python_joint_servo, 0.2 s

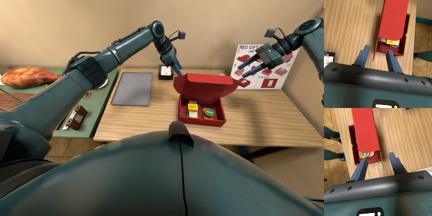R joints 78 38 -57 38 100 -99 -90, 598 -329 281, 0 58 -81, 100 0 0, 56. L joints 76 11 -66 53 94 -76 -53, 599 -23 258, 0 -58 -81, -100 -1 0, 44. Torso joints 467. Base. Head 7 55. Camera 101 8 605, 58 7 -81, 12 -99 0
right.servo_j([1.362, 0.664, -0.998, 0.657, 1.746, -1.723, -1.568])
right.gripper.move(0.056)
left.servo_j([1.325, 0.184, -1.158, 0.922, 1.649, -1.320, -0.931])
left.gripper.move(0.044)
torso.move(0.467)
base.move(0.000, 0.000, 0.000)
head.move(0.122, 0.952)

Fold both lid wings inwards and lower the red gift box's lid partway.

right.servo_j([1.334, 0.657, -0.991, 0.617, 1.740, -1.701, -1.619])
